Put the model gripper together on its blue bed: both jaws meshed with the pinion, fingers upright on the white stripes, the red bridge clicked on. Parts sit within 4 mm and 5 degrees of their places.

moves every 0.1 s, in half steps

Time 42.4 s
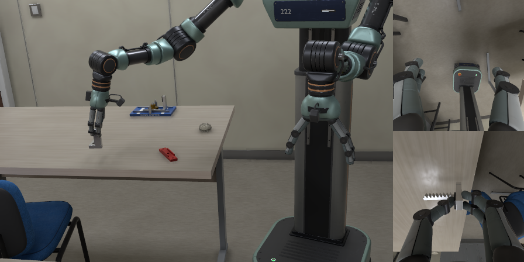C520 R411628617478598501494500400009t500486645i512513646m488512647e482569670 L571616510500600500411500546126t500575645i512426647m488426647e612574576

R504444502
R502460500
R502476500
hold
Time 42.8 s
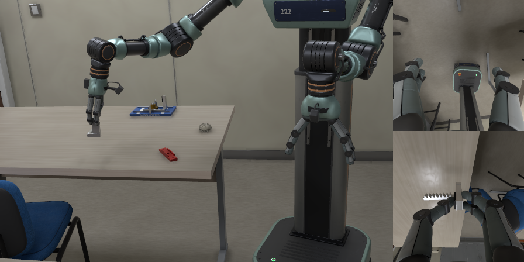C520 R411620617478598501494500400009t500486645i512513646m488512647e481566672 L571616510500600500411500546126t500575645i512426647m488426647e612574576

hold
hold
B499499497
B496498486
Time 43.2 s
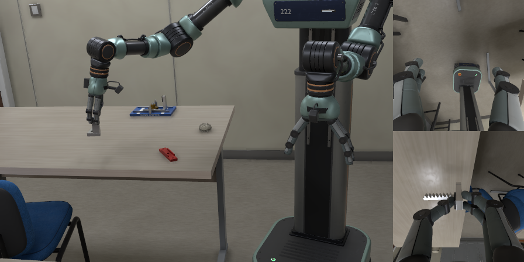C520 R410619618478598502493500400009t500486645i512513646m488512647e480566673 L570616510500600500411500546126t500575645i512426647m488426647e612574577

B491496471
B487494457
B483492446
B480491437
